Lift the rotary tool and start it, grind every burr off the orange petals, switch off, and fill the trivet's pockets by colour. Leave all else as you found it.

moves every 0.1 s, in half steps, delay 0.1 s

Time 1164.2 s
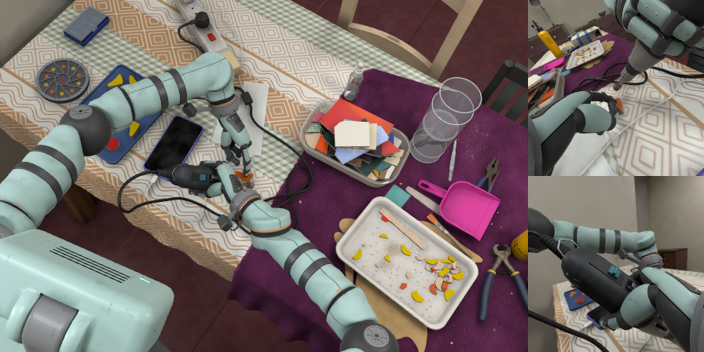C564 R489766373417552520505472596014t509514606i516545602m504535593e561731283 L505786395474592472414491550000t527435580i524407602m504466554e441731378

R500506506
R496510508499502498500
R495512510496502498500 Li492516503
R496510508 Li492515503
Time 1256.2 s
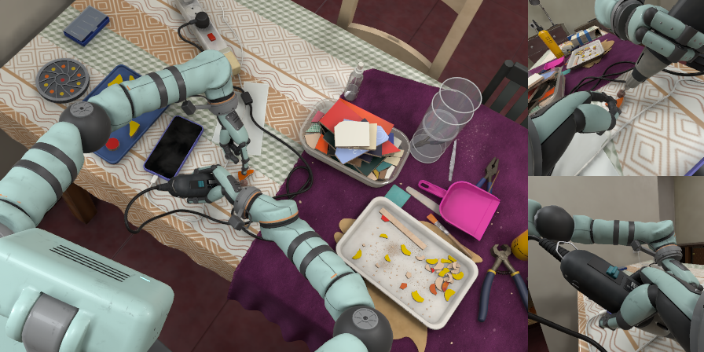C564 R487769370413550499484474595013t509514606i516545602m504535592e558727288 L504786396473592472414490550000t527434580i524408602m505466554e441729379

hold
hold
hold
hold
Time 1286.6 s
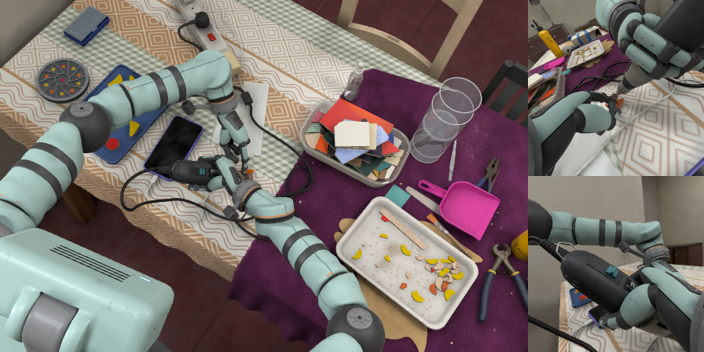C564 R488770377414549511497474596013t510514606i516545602m504535592e556730289 L504786396474592472414490550000t527434580i524408602m505466554e441729379

R501496502
hold
hold
R500496500502500499500
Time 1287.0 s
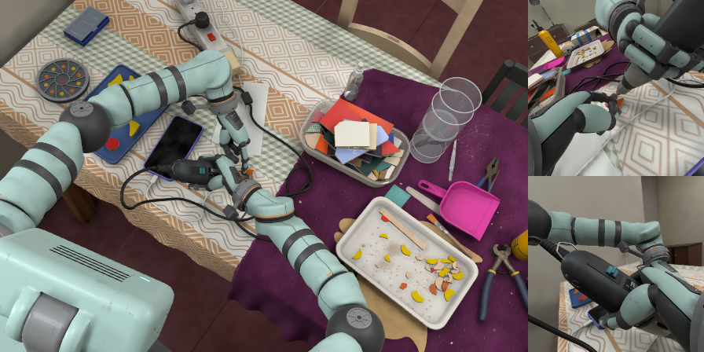C564 R488770377414549511497474597013t510514606i516545602m504535592e556730289 L504786396474592472414490550000t527434580i524408602m505466554e441729379

Li494510502
R500496500500500500500
hold
hold
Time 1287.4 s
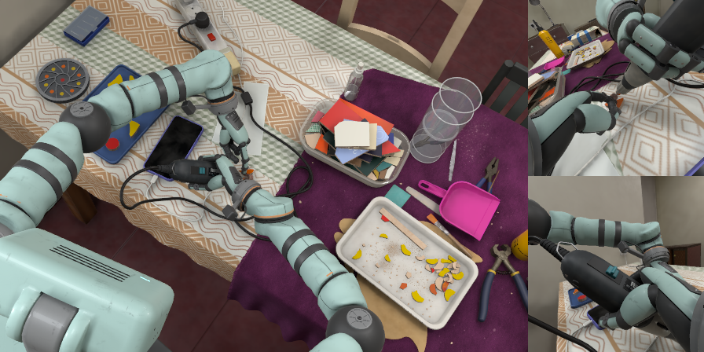C564 R488770378414550512498474596013t510514606i516545602m504535592e556730289 L504786396473592472414490550000t527434580i524408602m505466554e441729379

Li494511503
R500496500500500500500
hold
hold
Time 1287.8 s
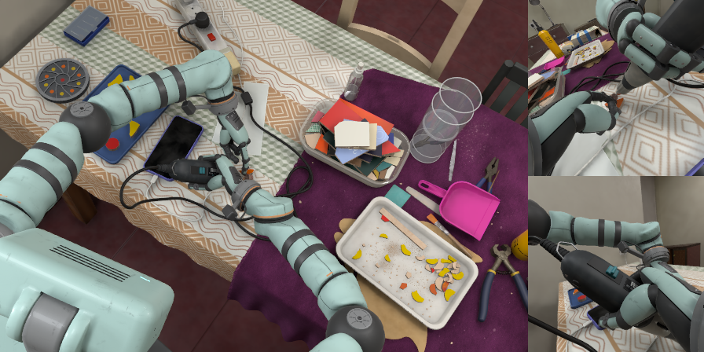C564 R488770378414549512499474597013t510514606i516545602m504535592e556730289 L504786396473592472414490550000t527434580i524408602m505466554e441729379

hold
hold
R502496499500498500500
Li494512504
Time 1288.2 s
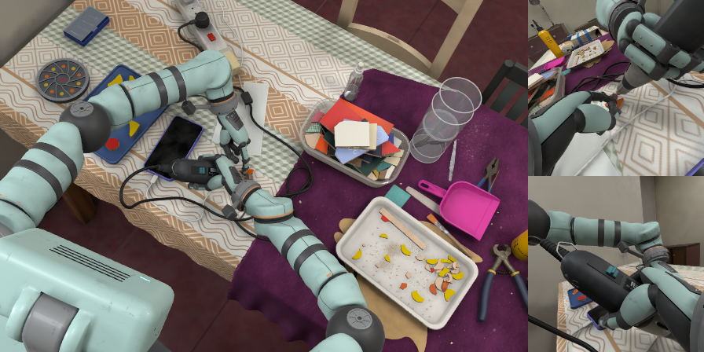C564 R488770378414549512499474597013t510514606i516545602m504535592e556730289 L504786396473592472414490550000t527434580i524408602m505466554e441729379

hold
Li494511504
hold
R501496502
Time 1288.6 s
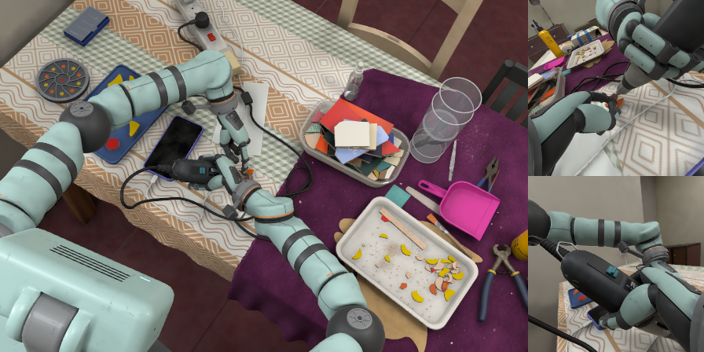C564 R488770378414549512498474597013t510514606i516545602m504535592e556730289 L504786396474592472414490550000t527434580i524408603m505466554e441729379

Li494510503
hold
hold
R500498500 Li494509502
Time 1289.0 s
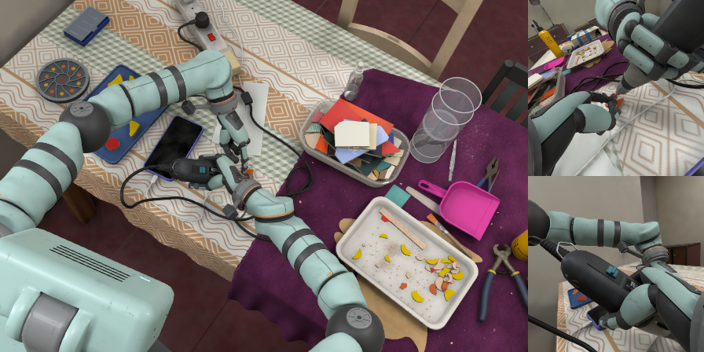C564 R488770378414549512498474597013t510514606i516545602m504535592e556730289 L504786396474592472414491550000t527434580i524408603m505466554e441729379

hold
R500496500500500500500
Li494510502
hold
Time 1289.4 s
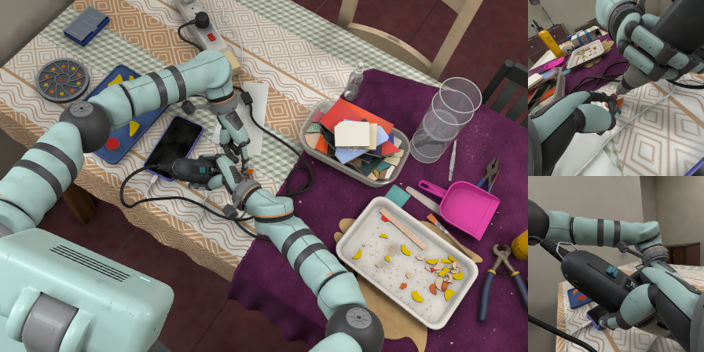C564 R488770378414549512499474597013t510514606i516545602m504535592e556730289 L504786396474592472414490550000t527434580i524408602m505466554e441729379

hold
R500496500502500499500 Li494511503
hold
R501498502500500500500 Li494511503
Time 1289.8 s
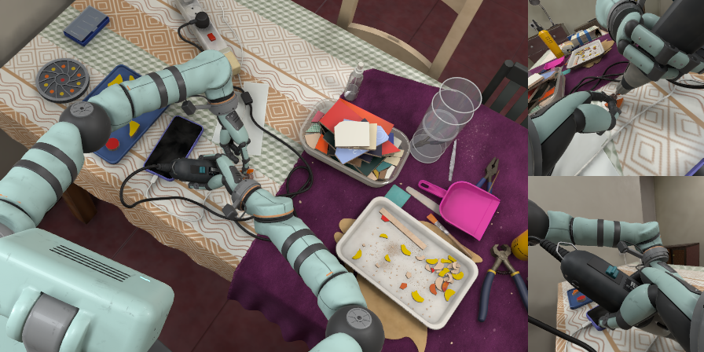C564 R488770378414549513499474596013t510514606i516545602m504535592e556731289 L504786396473592472414490550000t527434580i524408602m505466554e441729379

hold
R500496500
Li494512504
R500496500500500500500
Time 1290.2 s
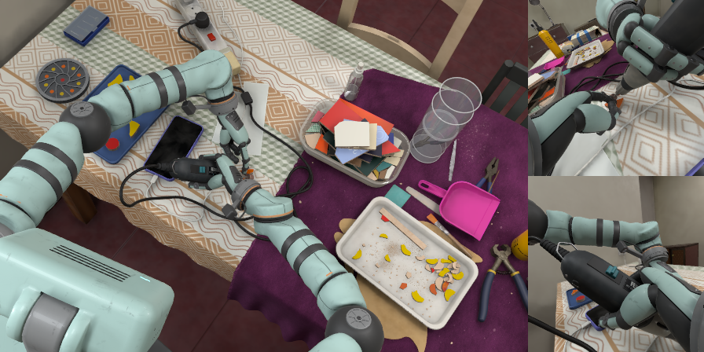C564 R488770378414549513500474597013t510514606i516545602m504535592e556731289 L504786396473592472414490550000t527434580i524408602m505466554e441729379

Li494511504
Li494510503
R501496502500500500500
hold
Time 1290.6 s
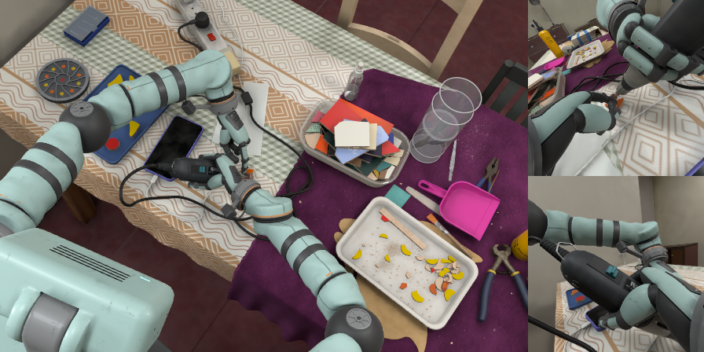C564 R488770378414549513500474597013t510514606i516545602m504535592e556731289 L504786396474592472414491550000t527434580i524408602m505466554e441729379

R500496500
hold
hold
hold
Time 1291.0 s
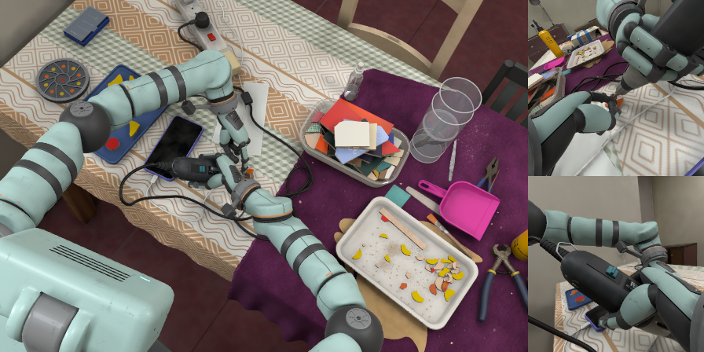C564 R488770379414549514500474597013t510514606i516545602m504535592e556731289 L504786396474592472414491550000t527434580i524408602m505466554e441729379

hold
Li494509502
hold
hold
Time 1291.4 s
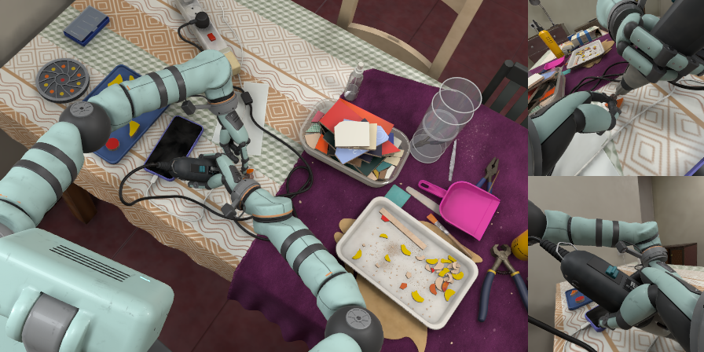C564 R488770379414549514500474597013t510514606i516545602m504535592e556731289 L504786396474592472414490550000t527434580i524408602m505466554e441729379

hold
hold
hold
hold
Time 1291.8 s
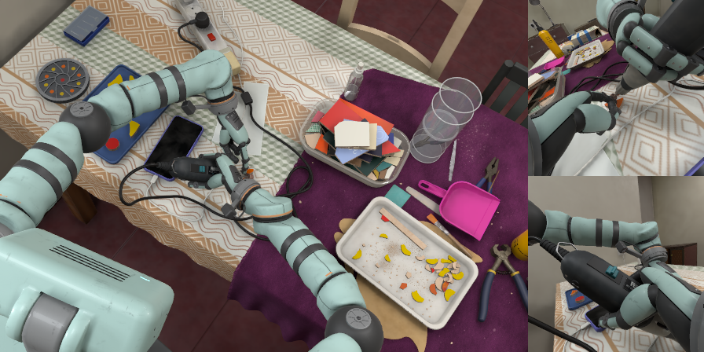C564 R488770379414549514500474597013t510514606i516545602m504535592e556731289 L504786396473592472414490550000t527434580i524408602m505466554e441729379

R501498502
hold
hold
hold
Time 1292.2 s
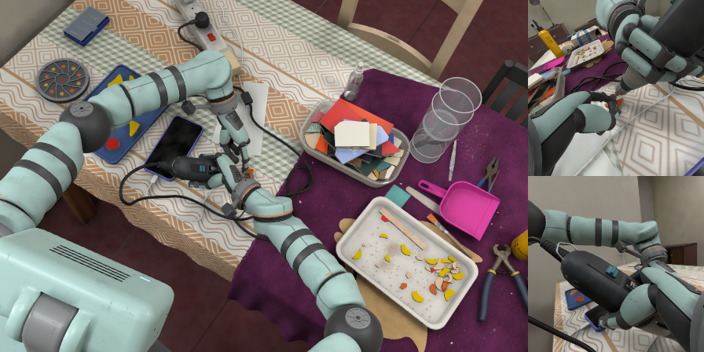C564 R488770379414549514501474597013t510514606i516545602m504534592e556731289 L504786396473592472414490550000t527434580i524408602m505466554e441729379

hold
Li494509503
hold
hold
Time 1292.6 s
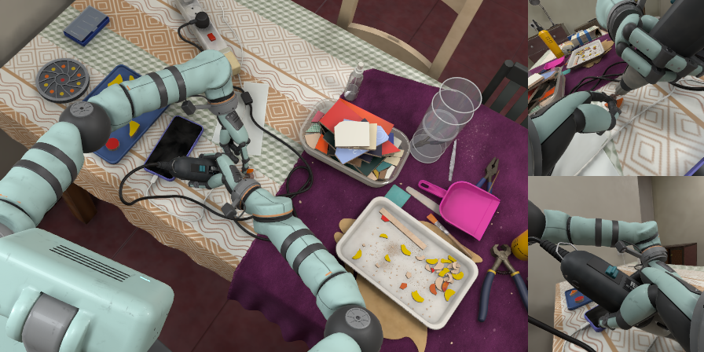C564 R488770379414549514501474597013t509514606i516545602m504535592e556731289 L504786396473592472414490550000t527434580i524408602m505466554e441729379

R500496497
R502496496502498499500 Li494510503
R503496497500496500500
R503496497500496500500
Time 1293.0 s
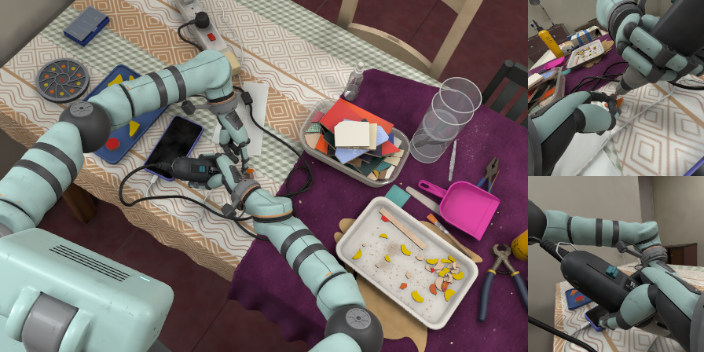C564 R488770378414550513500474596013t509514606i516545602m504535592e556731289 L504786396473592472414490550000t527434580i524407602m505466554e441729379

hold
hold
R502496499500498500500
hold
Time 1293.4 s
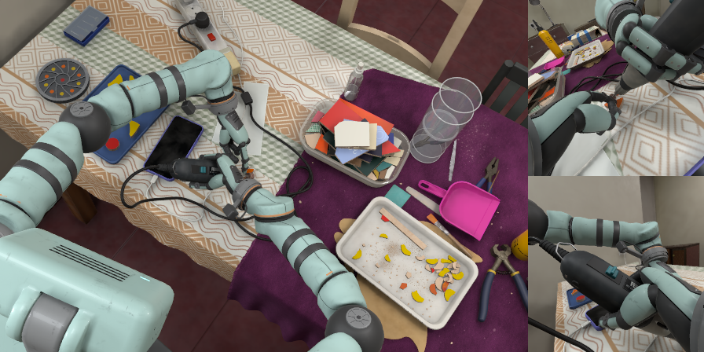C564 R488770378414550512499474596013t509514606i516545602m504535592e556730289 L504786396473592472414490550000t527434580i524408602m505466554e441729379

hold
hold
hold
hold
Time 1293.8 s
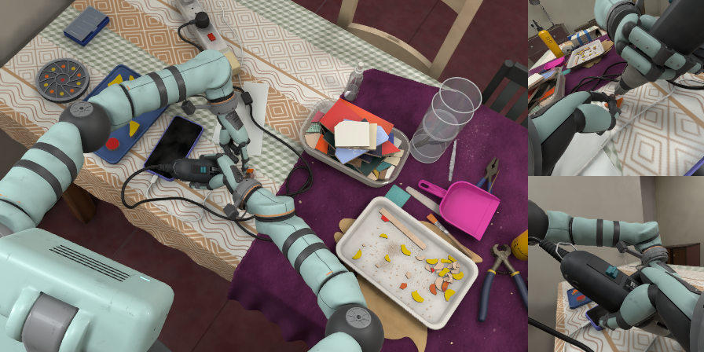C564 R488770378414549512498474596013t509514606i516545602m504535592e556730289 L504786396473592472414490550000t527434580i524408602m505466554e441729379

hold
hold
hold
hold
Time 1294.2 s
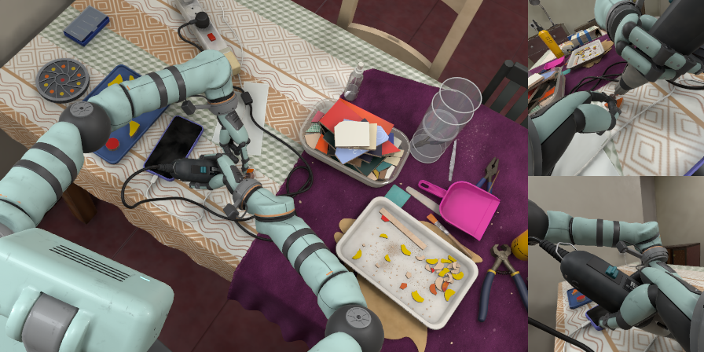C564 R488770378414549512498474596013t509514606i516545602m504535592e556730289 L504786396473592472414490550000t527434580i524408602m505466554e441729379

hold
hold
R500496500
Li494511504
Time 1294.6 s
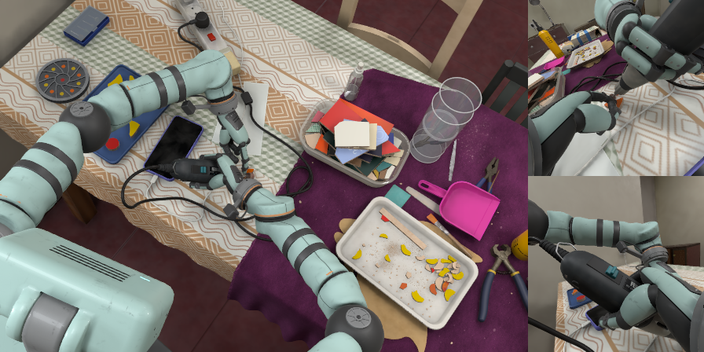C564 R488770378414549512498474596013t509514606i516545602m504535592e556730289 L504786396473592472414490550000t527434580i524408602m505466554e441729379

hold
hold
Li494511503
Li494512503
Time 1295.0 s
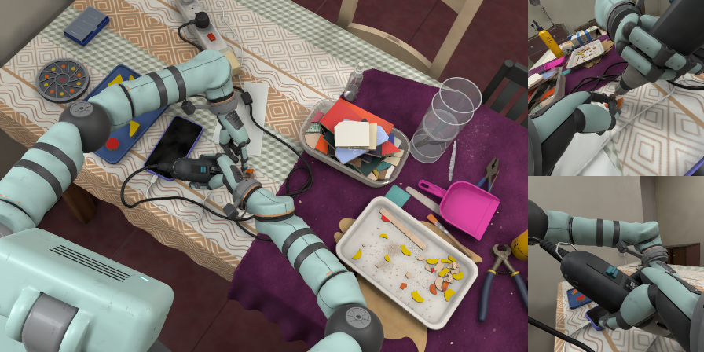C564 R488770378414549512498474597013t509514606i516545602m504535592e556730289 L504786396474592472414490550000t527434580i524408603m505466554e441729379

hold
Li494511503
R501498502 Li494511502
hold
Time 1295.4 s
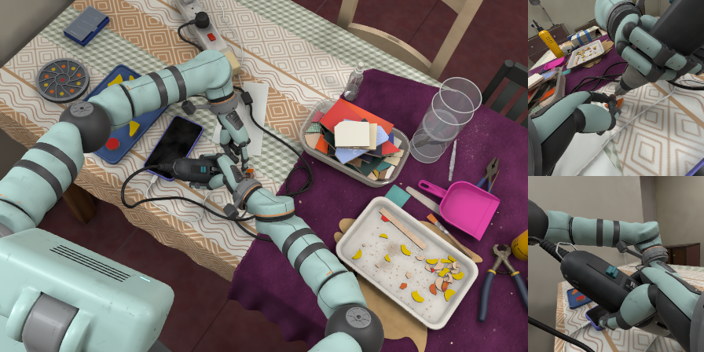C564 R488770378414549512498474597013t509514606i516545602m504535592e556730289 L504786396474592472414491550000t527434580i524408603m505466554e441729379

Li494509502
hold
hold
hold
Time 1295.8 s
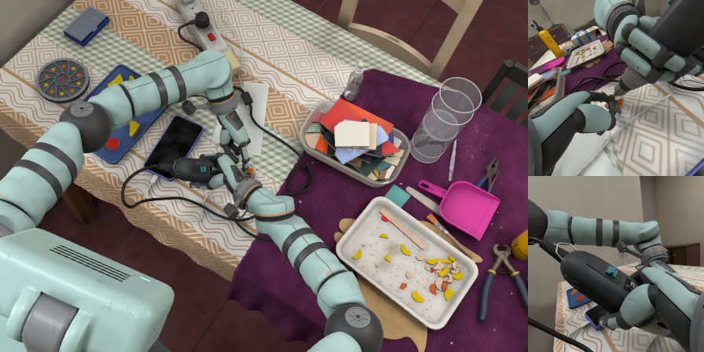C564 R488770379414549512498474596013t509514606i516545602m504534592e556730290 L504786396473592472414490550000t527434580i524408602m505466554e441729379

hold
hold
hold
hold
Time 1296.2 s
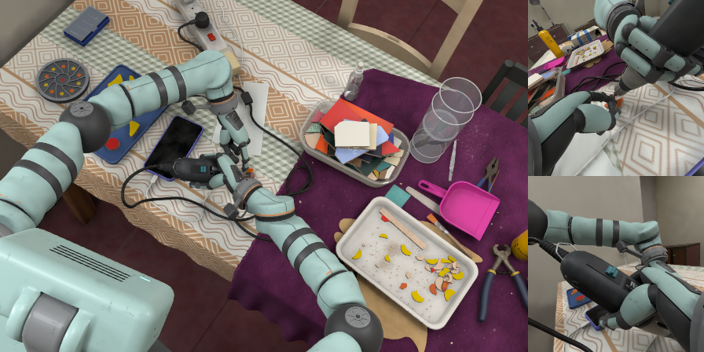C564 R488770379414549512498474597013t509514606i516545602m504534592e556730290 L504786396473592472414490550000t527434580i524408602m505466554e441729379

hold
hold
hold
hold
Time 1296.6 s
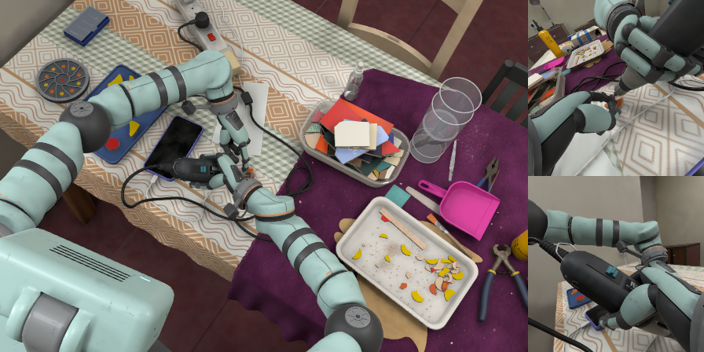C564 R488770379414549512498474597013t509514606i516545602m504534592e556730290 L504786396473592472414490550000t527434580i524408602m505466554e441729379

hold
Li494509503
R503496500
hold
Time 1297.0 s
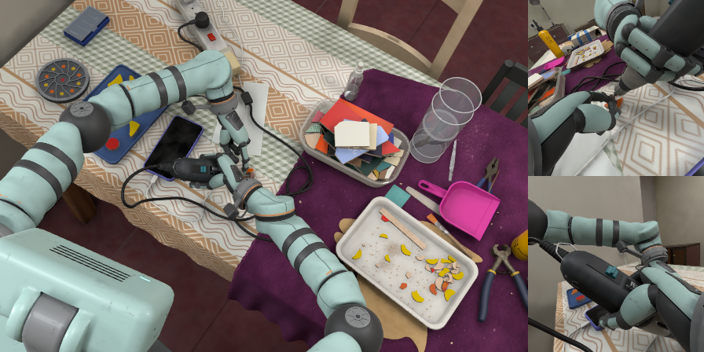C564 R488770379414549512498474597013t509514606i516545602m504534592e556730290 L504786396473592472414490550000t527434580i524408602m505466554e441729379

hold
hold
R500496500
Li494510503
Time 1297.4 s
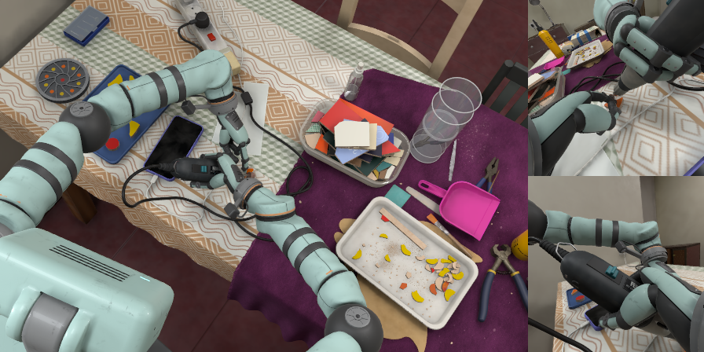C564 R489770379414549512498474597013t509514606i516545602m504535592e556730290 L504786396473592472414490550000t527434580i524407602m505466554e441729379

hold
hold
hold
hold
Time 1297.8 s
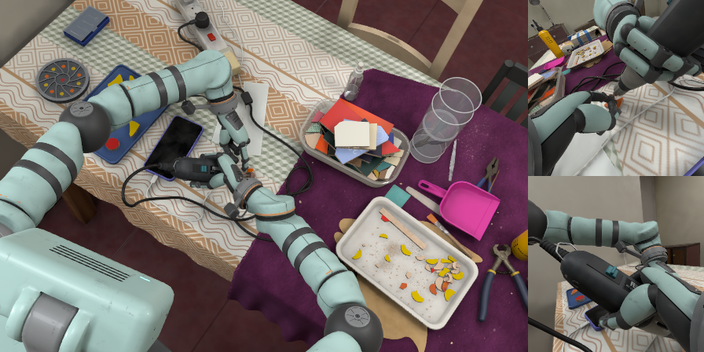C564 R488770379414549512498474597013t509514606i516545602m504534592e555730290 L504786396473592472414490550000t527434580i524408602m505466554e441729379

hold
hold
hold
hold
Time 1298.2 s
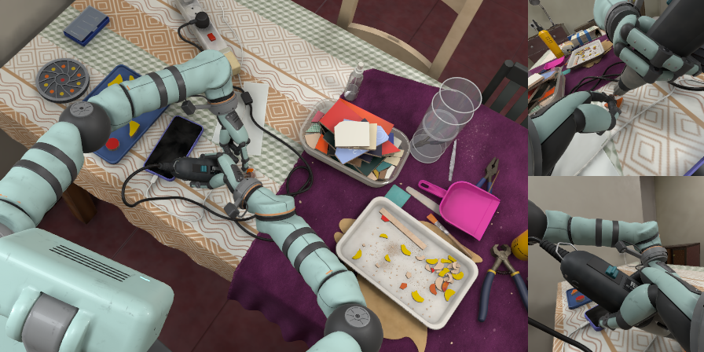C564 R489770379414549512498474597013t509514606i516545602m504534592e555730290 L504786396473592472414490550000t527434580i524408602m505466554e441729379

hold
hold
hold
R501498502
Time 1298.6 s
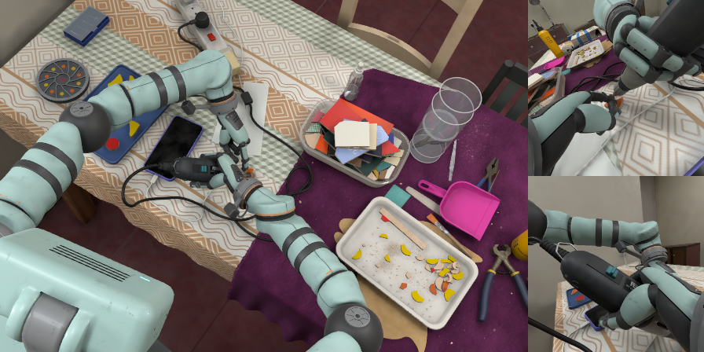C564 R489770379414549512498474597013t509514606i516545602m504534592e555730290 L504786396473592472414490550000t527434580i524408602m505466554e441729379

hold
hold
hold
Li494511503
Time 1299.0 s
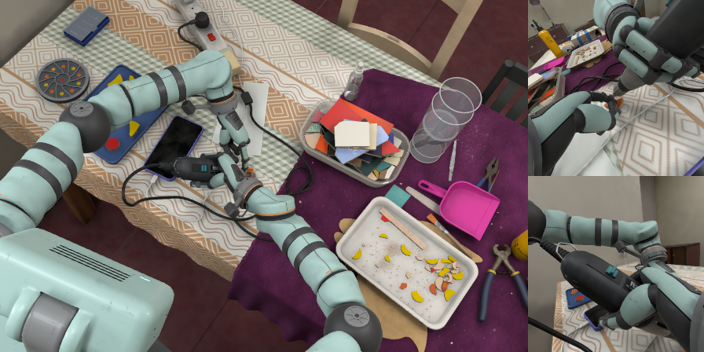C564 R489770379414550512499474597013t510514606i516545602m504534592e555730290 L504786396473592472414490550000t527434580i524408602m505466554e441729379

hold
hold
hold
hold
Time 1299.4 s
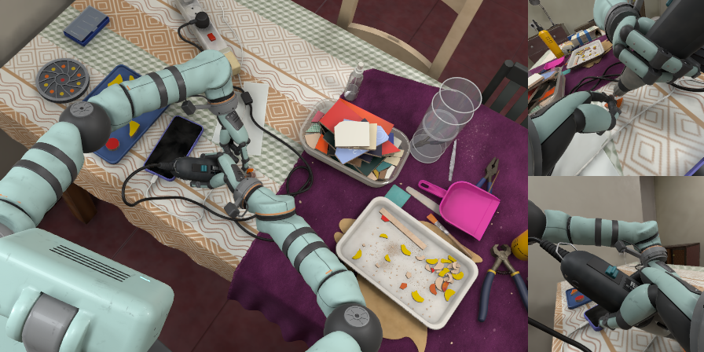C564 R489770379414549512499474597013t510514606i516545602m504534592e555730290 L504786396473592472414490550000t527434580i524408602m505466554e441729379

hold
hold
hold
hold
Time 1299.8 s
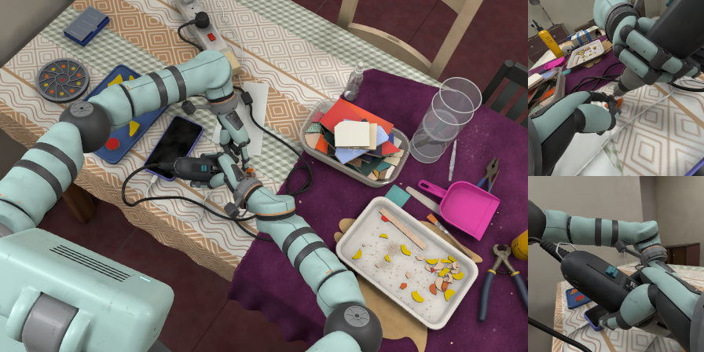C564 R489770379414549512499474597013t510514606i516545602m504534592e555730290 L504786396473592472414490550000t527434580i524408602m505466554e441729379

Li494510503
hold
hold
R502496499
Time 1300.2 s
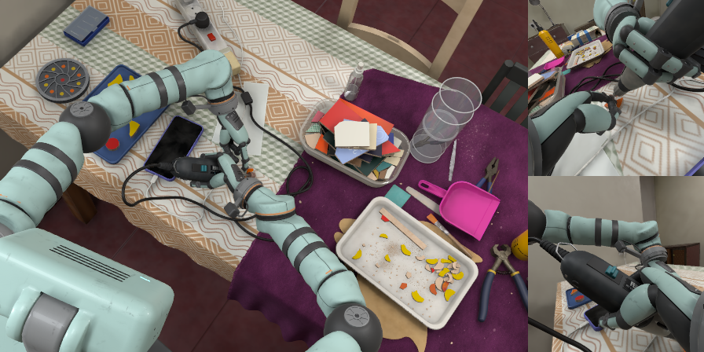C564 R489770379414549512499474597013t510514606i516545602m504534592e555730290 L504786396473592472414490550000t527434580i524408602m505466554e441729379

R503496497500496500500
hold
R500496497500496500500
R500496497
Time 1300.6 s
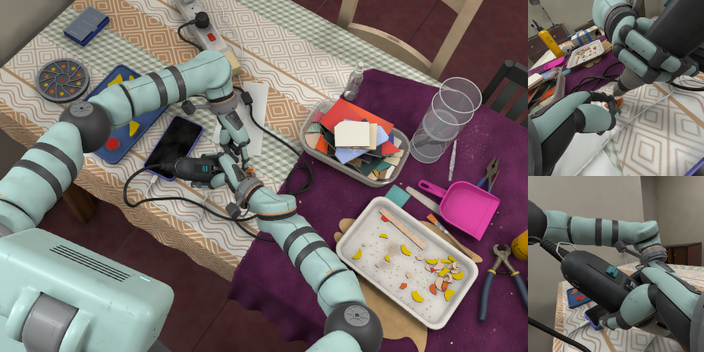C564 R489770379414549511497474597013t510514606i516545602m504534592e555730290 L504786396473592472414490550000t527434580i524408602m505466554e441729379

R502494499500496500500
R502494499
hold
hold
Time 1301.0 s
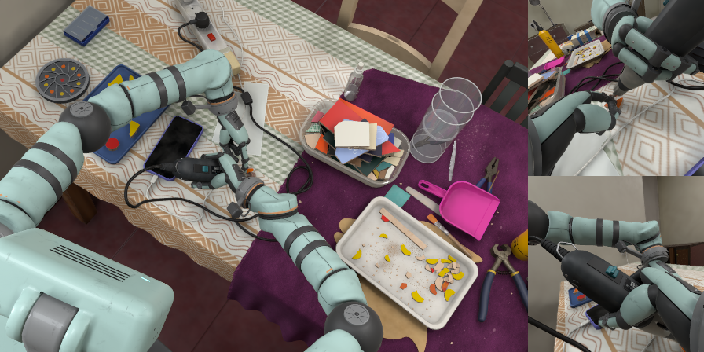C564 R489770378414549509496474597013t510514606i516545602m504534592e555729290 L504786396473592472414490550000t527434580i524408602m505466554e441729379

hold
hold
hold
hold
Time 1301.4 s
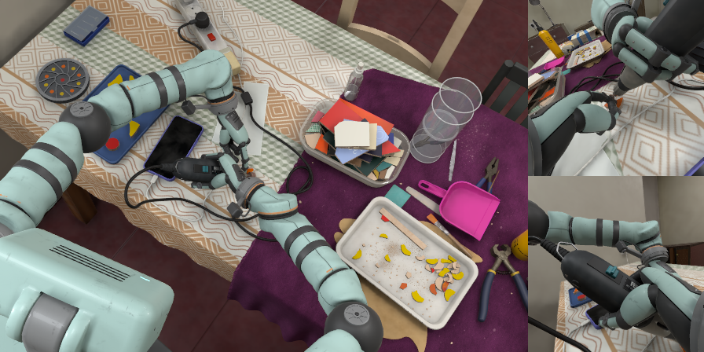C564 R489770378414549509496474597013t510514606i516545602m504534592e555729290 L504786396473592472414490550000t527434580i524408602m505466554e441729379

hold
hold
hold
R502498499
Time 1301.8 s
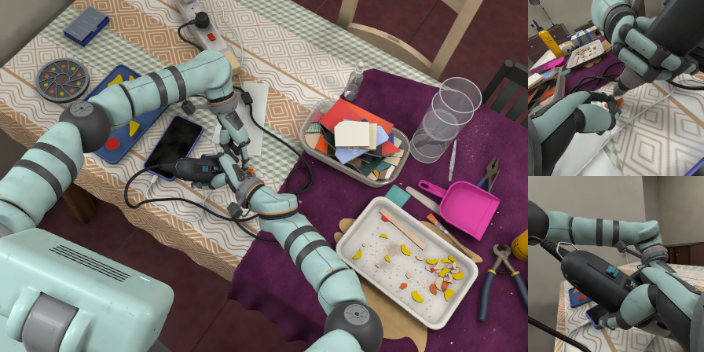C564 R489770378414549509496474597013t510514606i516545602m504534592e555729290 L504786396473592472414490550000t527434580i524408602m505466554e441729379

hold
hold
R500496500
hold
